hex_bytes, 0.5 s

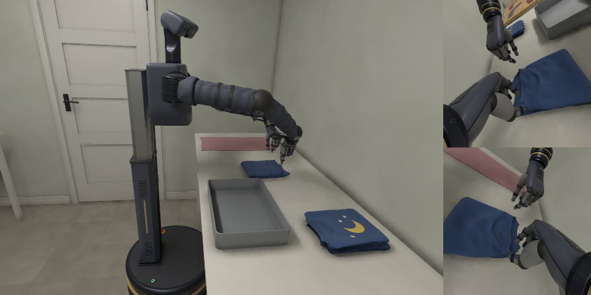R 343 487 1150, -5 100 4, 18 -3 98, 12, tips 15 28 124, 15 66 125, 7 43 74, -10 41 66, -22 39 60. L 313 488 1315, -6 100 -5, -42 2 91, 13, tips 15 -27 124, 15 -67 126, 6 -44 74, -10 -40 66, -21 -39 60. Base. Camera 592, 1 35 94, 100 -4 0

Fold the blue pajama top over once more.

9716B77107697669E3DFE80080080080080080080080080080080080080080080092D91070D88E72F61FDE8800800800800800800800800800800800800800800800800800800
